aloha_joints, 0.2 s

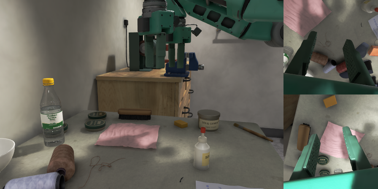R joints -9 -25 82 58 65 -154 33, 437 -167 884, -1 0 -100, -66 75 1, 43. L joints -22 -6 78 41 61 -149 125, 472 46 905, 0 0 -100, -67 75 0, 50. Torso joints 226. Base. Camera 344 636 961, 26 -94 -22, -96 -27 -1
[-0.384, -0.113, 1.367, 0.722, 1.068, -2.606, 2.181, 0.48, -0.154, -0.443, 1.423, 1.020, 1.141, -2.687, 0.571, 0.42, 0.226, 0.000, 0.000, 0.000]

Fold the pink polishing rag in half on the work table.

[-0.352, 0.130, 1.225, 0.568, 0.972, -2.485, 2.279, 0.22, -0.164, -0.137, 1.295, 0.809, 1.048, -2.580, 0.254, 0.22, 0.223, 0.000, 0.000, 0.000]
